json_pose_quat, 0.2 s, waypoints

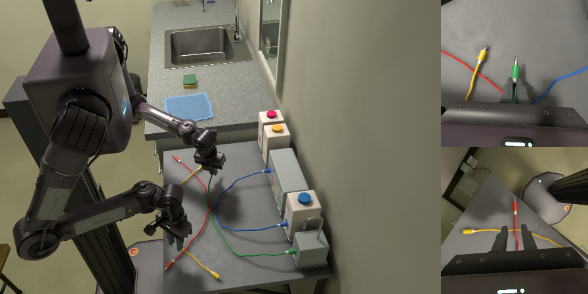R 222 -220 88, -7 -8 -99, -71 70 0, 26. L 376 107 60, 11 20 -97, 88 -48 0, 7. Base. Camera 337 -855 1057, 6 74 -67, 99 -12 -5
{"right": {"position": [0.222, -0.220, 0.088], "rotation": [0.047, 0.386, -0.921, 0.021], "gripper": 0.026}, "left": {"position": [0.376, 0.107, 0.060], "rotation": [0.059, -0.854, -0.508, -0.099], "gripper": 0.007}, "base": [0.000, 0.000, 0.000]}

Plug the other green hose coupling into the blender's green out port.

{"right": {"position": [0.223, -0.221, 0.087], "rotation": [0.047, 0.386, -0.921, 0.020]}, "left": {"position": [0.402, 0.059, 0.079], "rotation": [0.045, -0.914, -0.389, -0.110], "gripper": 0.000}}
